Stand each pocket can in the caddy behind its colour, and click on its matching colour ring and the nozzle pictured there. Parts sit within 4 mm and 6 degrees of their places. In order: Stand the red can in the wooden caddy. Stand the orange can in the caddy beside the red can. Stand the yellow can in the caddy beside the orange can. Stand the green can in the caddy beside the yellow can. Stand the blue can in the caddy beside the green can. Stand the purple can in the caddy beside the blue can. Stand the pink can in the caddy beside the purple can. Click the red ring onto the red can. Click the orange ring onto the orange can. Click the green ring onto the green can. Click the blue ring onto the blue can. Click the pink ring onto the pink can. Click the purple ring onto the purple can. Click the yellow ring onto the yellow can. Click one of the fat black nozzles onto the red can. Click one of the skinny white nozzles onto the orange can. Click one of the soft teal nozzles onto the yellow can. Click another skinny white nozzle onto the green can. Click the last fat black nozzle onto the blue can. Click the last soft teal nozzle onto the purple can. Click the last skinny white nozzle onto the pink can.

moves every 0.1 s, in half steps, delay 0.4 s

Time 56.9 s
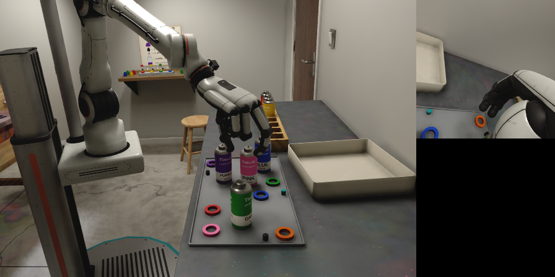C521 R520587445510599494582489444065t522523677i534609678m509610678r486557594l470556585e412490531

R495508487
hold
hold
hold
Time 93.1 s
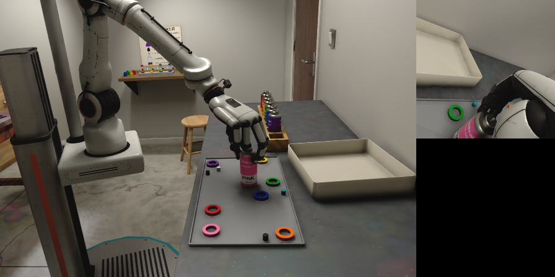C521 R526607481509599492574488434044t522533676i534599678m509599678r486557589l470556581e413489537

R531452570500492500500r499501497l500501497
R539456585500486500500
R544462597502478501500
R546468598502476501500r500502498l500501499
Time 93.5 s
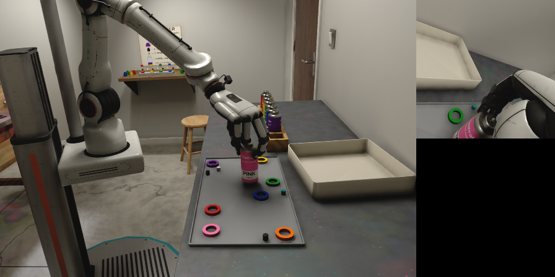C521 R527603483509599492574488434044t521533676i534598678m509598678r486558584l470558576e411489539

R548474599502474501500
R547476600503472499500
R547480600503472499500
R547482600501474498500
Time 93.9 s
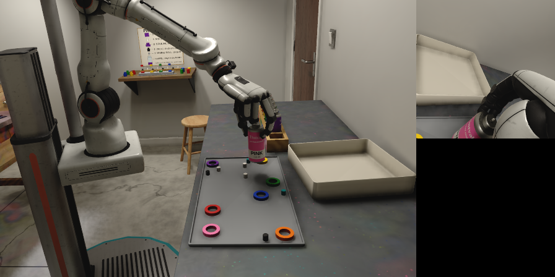C521 R535594501510599492580488442044t521533676i534598677m509598678r486559581l469559573e409488541

R547486600501476498500
R546490598503480499500
R544500592503486499500
R540510583503492499500
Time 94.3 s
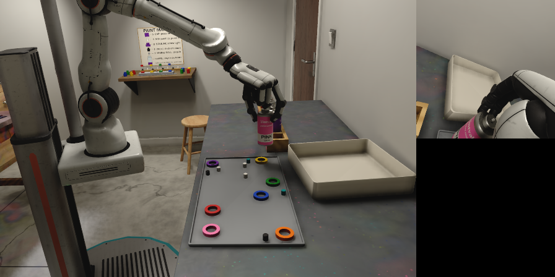C521 R546589522510599494590488458044t521533676i534598677m509598678r486560580l469560572e412489543

R527518555
R512522526502498496500
R501514507
R497504501
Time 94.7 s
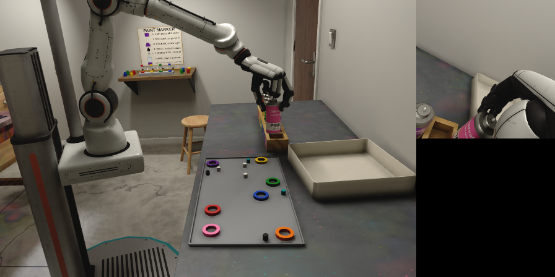C521 R556587543511599496595488472044t521533676i534598677m509598678r486560580l469560572e419490545

hold
R499498497
R499498497
R497506496
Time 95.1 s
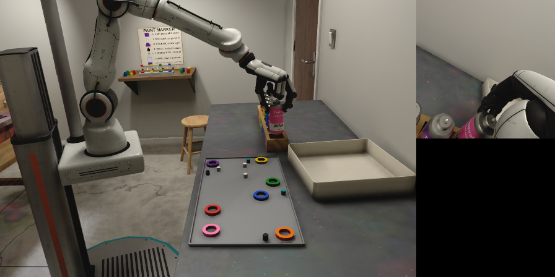C521 R560592551512599496596488474044t521533676i534598677m509598678r486560580l469560572e424492547

R495514496
R497518496
R498520499
R496530498
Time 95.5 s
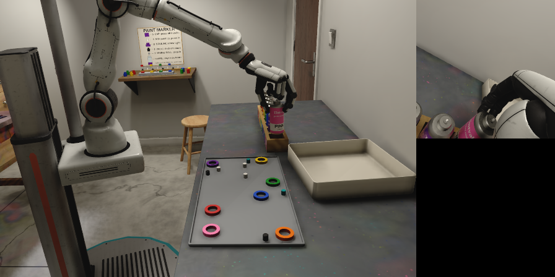C521 R560592551512599497596487474044t521533676i534598677m509598678r486560580l469560572e424492547

R498536499
R498536499
R498532499
R498522499
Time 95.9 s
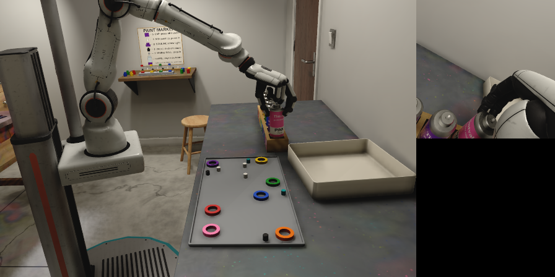C521 R560596551512599497596488474044t521533676i534598677m509598678r486560580l469560572e426492547

R498514499
hold
hold
hold
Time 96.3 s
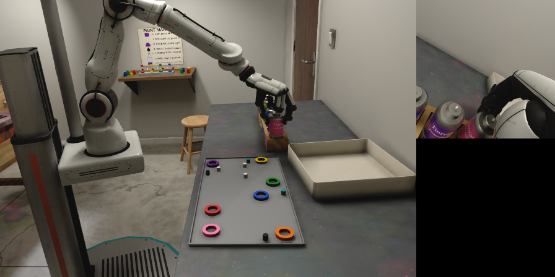C521 R560603551512599497596488474044t521533676i534598677m509598678r486560580l469560572e429493547

hold
R498500499t500510498i499496499m500495498
Rt499500500i500499500m500499500
Rt500499500i500501500m500501500
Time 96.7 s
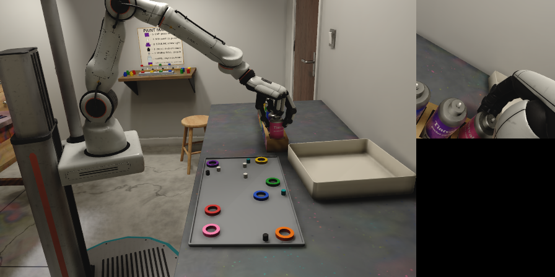C521 R560606551512599497596488474044t521533676i534598677m509598678r486560580l469560572e430494547

R496498498t500498500i500502500m500501500
R496486498t500498500i500502500m500502500
R498468499t500498500i500503500m500503500
R498446499t500493500i500508500m500509500r500500504l501497503
R497434501t500491500i500510500m500510500r500498505l500498504
R497444501r500496506l501497508
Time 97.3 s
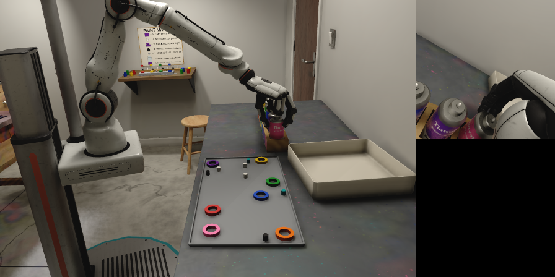C521 R560606551512599497596487474048t521531677i534600678m509600678r486560580l469560572e430494547

R498462499r500498508l500500505
R498482499r500500506l501499503
Rr500501505l501500502
R498498499r500500503l501500502
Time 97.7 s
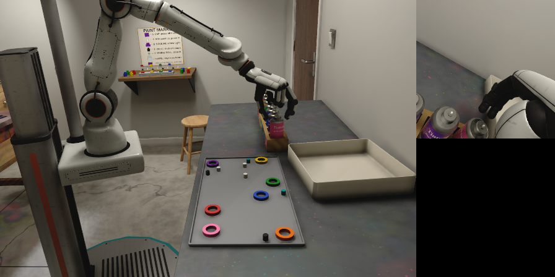C521 R560597551512599497596487474062t521525677i534608678m509609678r486560583l469557575e426492547

Rr500500503l500500502
Rl500500503
Rr500500501
Rt500499500i499502501m500499499
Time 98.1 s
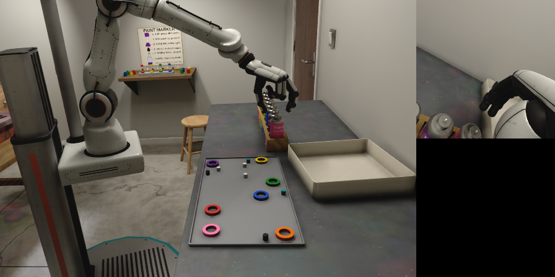C521 R560592551512599497596487474069t521521677i534611678m509612678r486558591l469556580e424491547

Rt500492501i497511502m499485493
Rt500479502i493524502m498463472
Rt501471500i493526500m499455446
Rt501473497i492524496m501470440l501499500
Ri494513496m502488460
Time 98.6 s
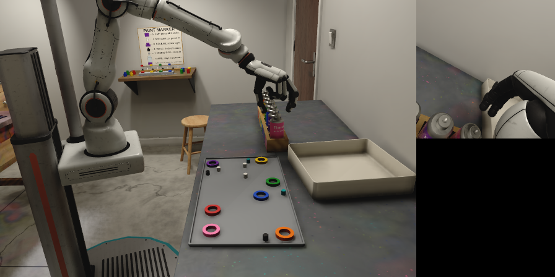C521 R560592551512599497596487474070t521521677i534612678m509611678r486557594l469556584e424491547

Rm501499485
Rm500500495
hold
hold
